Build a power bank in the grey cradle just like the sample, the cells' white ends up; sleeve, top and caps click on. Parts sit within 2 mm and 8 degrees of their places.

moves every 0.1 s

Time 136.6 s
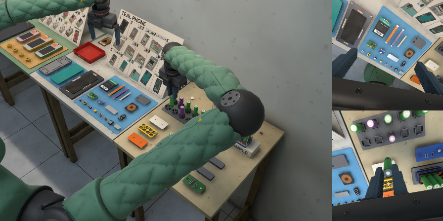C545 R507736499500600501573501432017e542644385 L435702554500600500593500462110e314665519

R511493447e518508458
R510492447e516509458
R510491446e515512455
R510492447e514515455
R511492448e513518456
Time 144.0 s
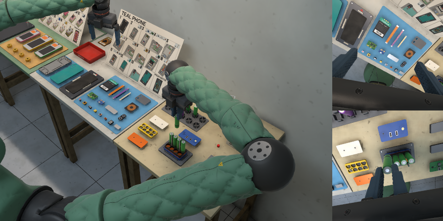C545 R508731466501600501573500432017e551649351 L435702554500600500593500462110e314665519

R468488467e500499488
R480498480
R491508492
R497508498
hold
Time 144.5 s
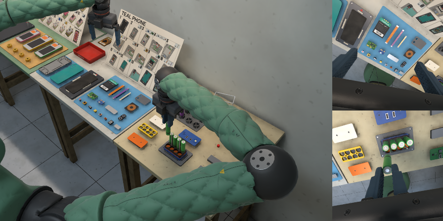C545 R501733459500600500573500432017e552650347 L435702554500600500593500462110e314665519

R499498499
hold
R499499499
R499506500
R499514500
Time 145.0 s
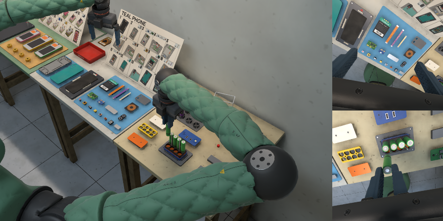C545 R501734459500600500573500432017e552650347 L435702554500600500593500462110e314665519

R499527499
R498536499e504511517
R498531499e504511517
R499522499
R499514499
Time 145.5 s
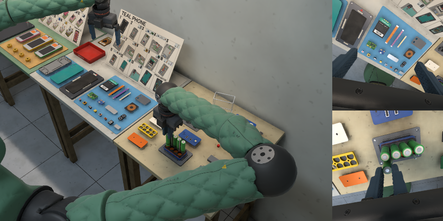C545 R501750459500600500573500432017e554654351 L435702554500600500593500462110e314665519

R499510499
R499504499
hold
hold
hold
R498498500500500500510
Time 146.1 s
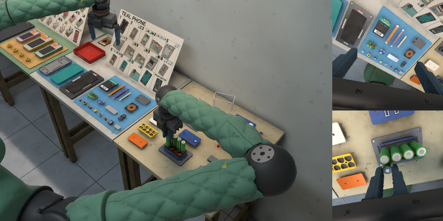C545 R501753459500600500573500432017e554655352 L435702554500600500593500462110e314665519

R498498500500500500508
hold
hold
hold
hold
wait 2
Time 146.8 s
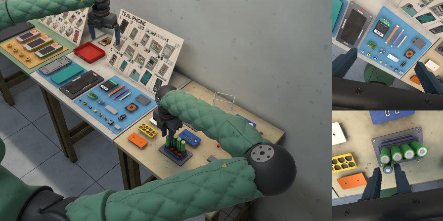C545 R501752459500600500573500432025e554655352 L435702554500600500593500462110e314665519

R499492499
R499483499
R500469500
R502461504500500500505e495491499
R511476519e496493514
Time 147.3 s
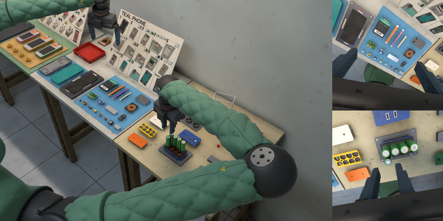C545 R502740461500600500573501432030e553652349 L435702554500600500593500462110e314665519

R521497535e496497532
R527510543e496499541
R527512543e495501541
R527511543e495503542
R526510542501500499500e495505542
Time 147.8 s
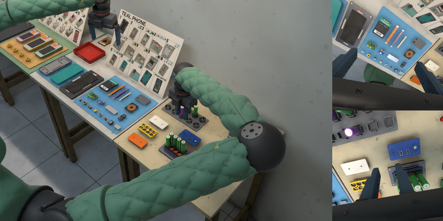C545 R517745484499600499573500432030e551651365 L435702554500600500593500462110e314665519

R526510542e494507543
R527511542e493509544
R526511542e493511544
R522509537e493512540
R516509525
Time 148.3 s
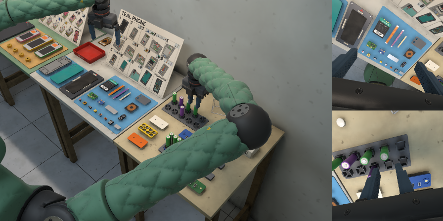C545 R531751505500600500573500432030e548654384 L435702554500600500593500462110e314665519

R508507512
R503503504
hold
hold
hold
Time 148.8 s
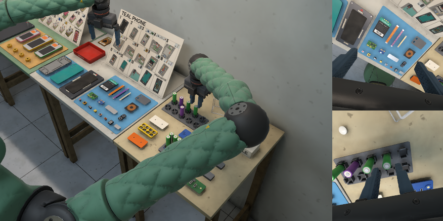C545 R532753507500600500573500432030e548656387 L435702554500600500593500462110e314665519

hold
hold
R498502500
R498505500
R498507500
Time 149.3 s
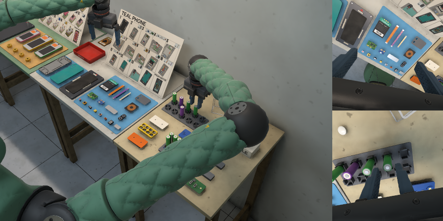C545 R532755507500600500573500432030e548656388 L435702554500600500593500462110e314665519

R499507499
R499503499
hold
R499497499500500500480
hold
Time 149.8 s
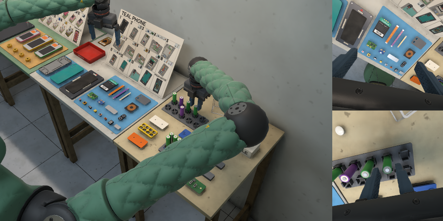C545 R532757507500600500573500432030e548657388 L435702554500600500593500462110e314665519

R499498500
hold
hold
hold
hold
R499498499500500500504
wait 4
R498491499
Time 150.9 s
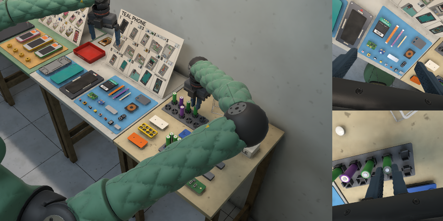C545 R532757507500600500573500432017e548657388 L435702554500600500593500462110e314665519

R498481499
R498466497
R496458491
R488464474
R482478458
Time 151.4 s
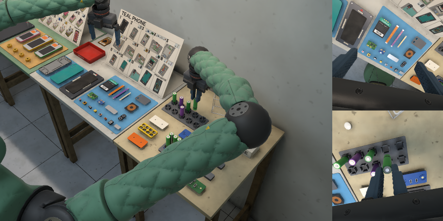C545 R530742502500600500573500432017e547651380 L435702554500600500593500462110e314665519

R479484449e510500464
R478486449e509503465
R478486449e508503465
R478486450e507504465
R477485449e507506464
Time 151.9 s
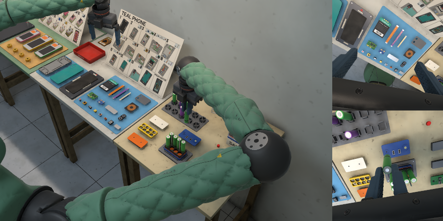C545 R519735476500600501573500432017e552651356 L435702554500600500593500462110e314665519

R477485449e506509464
R479485451e505510466
R481489455e505511470
R487498472e504509486
R493507488
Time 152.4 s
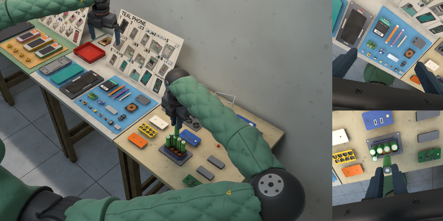C545 R509730453500600501573500432017e555657336 L435702554500600500593500462110e314665519

R498508497
hold
hold
hold
hold
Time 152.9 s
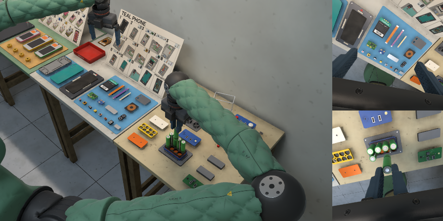C545 R509732452500600500573500432017e555658336 L435702554500600500593500462110e314665519

hold
R498506500
R498515500
R499528499
R499536499
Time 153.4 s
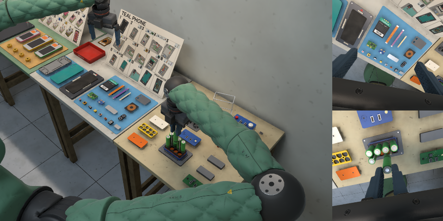C545 R508739452500600500573500432017e556659337 L435702554500600500593500462110e314665519

R499532499
R499523499e503507512
R498515499e503506510
R498509499
R499503499
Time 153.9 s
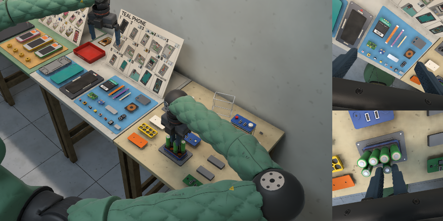C545 R508751452500600500573500432017e557662340 L435702554500600500593500462110e314665519

R499500499
hold
hold
R499498500500500500510
R499498499500500500508
R499498499
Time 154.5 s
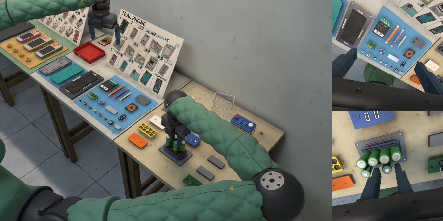C545 R508752452500600500573500432025e557663340 L435702554500600500593500462110e314665519

hold
hold
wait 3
R499491499
R499481500
R499468504
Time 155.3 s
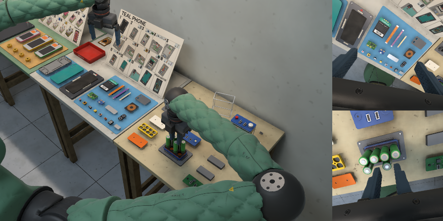C545 R509747452500600500573500432025e557662339 L435702554500600500593500462110e314665519

R501463510500500499505
R506479527e494483527
R510499545e493485548
R512510553e491487558
R513511555e490490558
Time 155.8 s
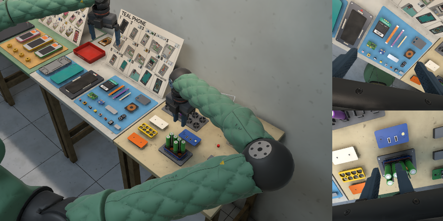C545 R514743472500600499573499432030e553653354 L435702554500600500593500462110e314666519

R513511554e490495557
R512510552e489500557
R512510554
R512510553
R512510552
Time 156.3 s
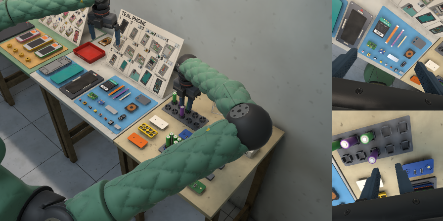C545 R521749501500600499573499432030e547651381 L435702554500600500593500462110e314665519

R511510547
R508510533
R504508518
R501503506
R499499501
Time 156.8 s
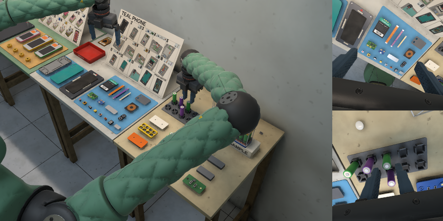C545 R525753514500600499573500432030e544654395 L435702554500600500593500462110e314665519

hold
hold
hold
hold
R499502500
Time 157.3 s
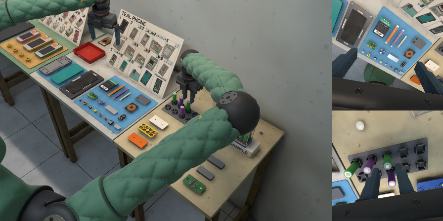C545 R525754514500600500573500432030e543654395 L435702554500600500593500462110e314665519

R499505500
R499507500
R499507499
hold
hold
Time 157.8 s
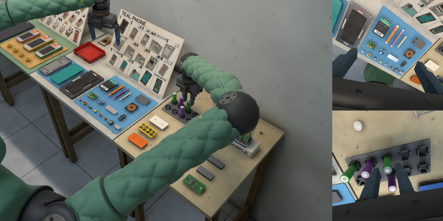C545 R525757514500600500573500432030e544656397 L435702554500600500593500462110e314665519

R499498500501500500480
hold
R499498499
hold
hold
hold
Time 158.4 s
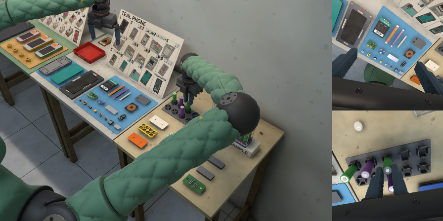C545 R525757514500600500573500432017e544656396 L435702554500600500593500462110e314665519

R498491499500500500504
R498483499
R499469499
R498458498e497493500
R495452490e499490492
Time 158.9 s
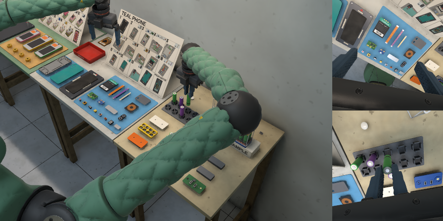C545 R524743514500600501573500432017e543652393 L435702554500600500593500462110e314665519

R492459477
R488471464
R485483455
R484491450
R484494450e509503469
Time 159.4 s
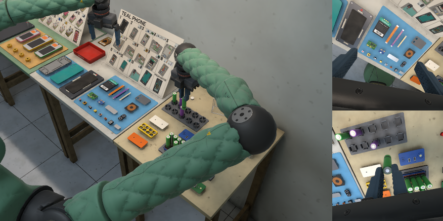C545 R517732492500600501573501432017e547646374 L435702554500600500593500462110e314665519

R483494451e510506468
R482494450e509507468
R483494450e508507467
R483494449e508510466
R484494452e508512469
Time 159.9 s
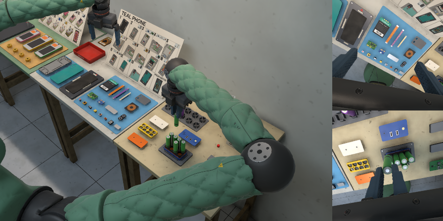C545 R508730466500600501573501432017e551649351 L435702554500600500593500462110e314665519

R485497456e507512473
R490503472e504509488
R495508487e502506501
R497507496e501503506
hold
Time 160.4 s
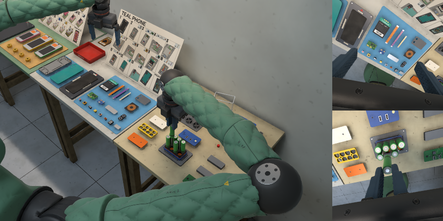C545 R505732456500600500573500432017e554654341 L435702554500600500593500462110e314665519

hold
hold
R499503499
R499511500
R499522500
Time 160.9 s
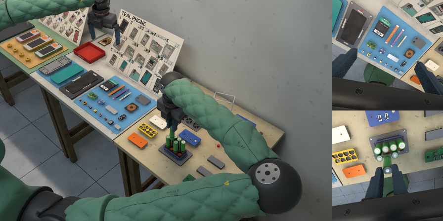C545 R505736456500600500573500432017e554655341 L435702554500600500593500462110e314665519

R499530500
R499531500
R499526499e503508515
R498517499e503507512
R498509499e502504510
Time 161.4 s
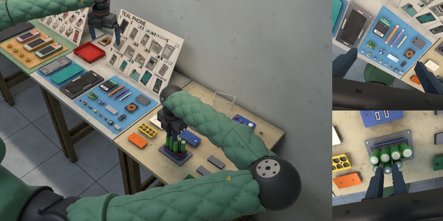C545 R505750456500600500573500432017e556658345 L435702554500600500593500462110e314665519

R498503499
hold
hold
hold
R499498500500500500510
R499498500500500500508
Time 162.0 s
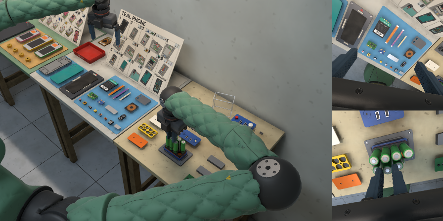C545 R505751456500600500573500432017e556659346 L435702554500600500593500462110e314665519

R499498499
hold
hold
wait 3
R499490500
R499483502
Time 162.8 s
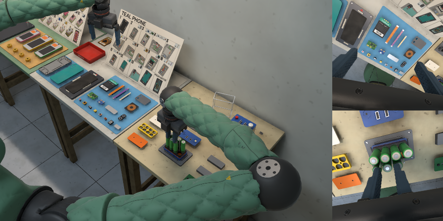C545 R505750456500600500573500432025e556659345 L435702554500600500593500462110e314665519

R500482517
R500487534500500500505
R501495549e488484554
R501502555e486489561
R502506555e486494560
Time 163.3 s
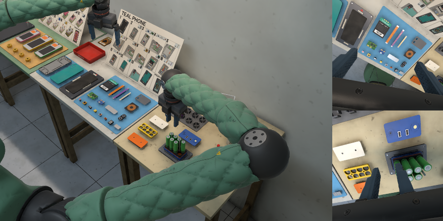C545 R506746475500600500573500432030e551651363 L435702554500600500593500462110e314665519

R502505556e485497560
R502504555e484501560
R501504555e483505559
R501505555e482508557
R502505556e481511557
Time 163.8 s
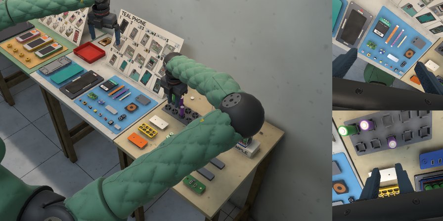C545 R508749506500600500573500432030e543650392 L435702554500600500593500462110e314665519

R502505554e481514554
R502504549e481516550
R501505535e485515539
R500505520e491514527
R500503507
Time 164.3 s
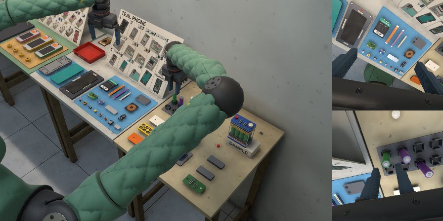C545 R509753528500600500573500432030e536654410 L435702554500600500593500462110e314665519

hold
hold
hold
R499502499
R499506499
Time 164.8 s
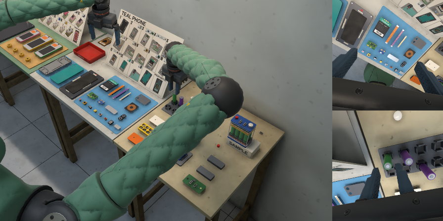C545 R509753528500600500573500432030e536655411 L435702554500600500593500462110e314665519

R499508499
R499506499
R499503499
hold
hold
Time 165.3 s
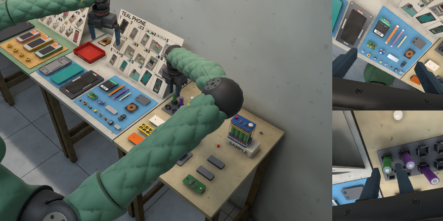C545 R509757528500600500573500432030e536656412 L435702554500600500593500462110e314665519

R499497500500500500480
hold
hold
hold
hold
hold
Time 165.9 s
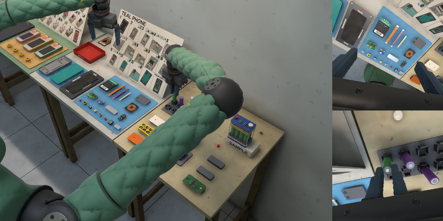C545 R509757528500600500573500432017e536656412 L435702554500600500593500462110e314665519

R499491499
R499482499500500499504
R498468498
R498460493
R500466476
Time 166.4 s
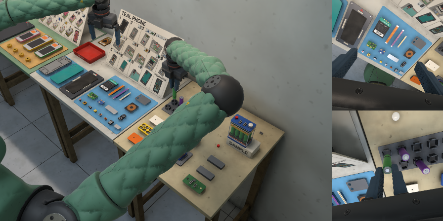C545 R509746527501600500573500432017e535650408 L435702554500600500593500462110e314665519

R502480456
R503487447
R503488447e518501462
R502490447
R501490446
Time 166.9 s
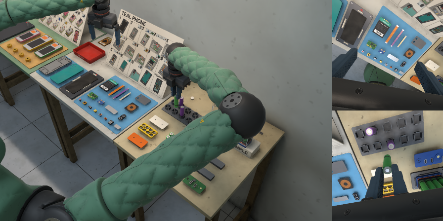C545 R510738501501600501573500432017e544646383 L435702554500600500593500462110e314665519

R501489447
R502488446
R502488447e515512457
R502489446
R502489445
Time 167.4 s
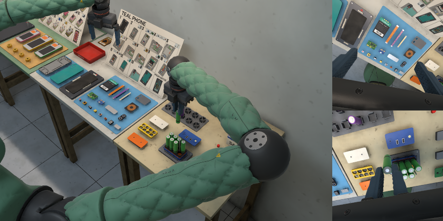C545 R511733473501600501573500432017e552650355 L435702554500600500593500462110e314665519

R501489446
R501489448e511524456
R501491455e509526463
R501501472
R500509488
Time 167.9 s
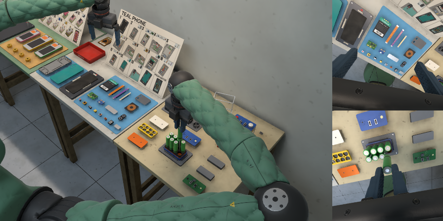C545 R512730449500600501573500432017e556662331 L435702554500600500593500462110e314666519

R499507498
hold
hold
R499498498
hold
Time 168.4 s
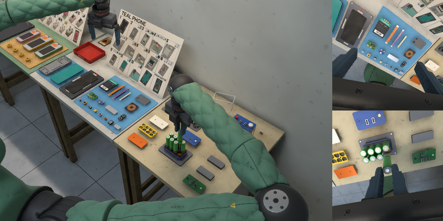C545 R512732449501600500573500432017e557663331 L435702554500600500593500462110e314665519

hold
R499504500
R498511499
R498522499
R499531499
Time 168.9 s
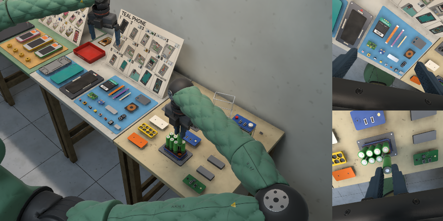C545 R512738449501600500573500432017e557664332 L435702554500600500593500462110e314665519

R499531499
R499526499e504508511
R499517499
R498509499
R498503499
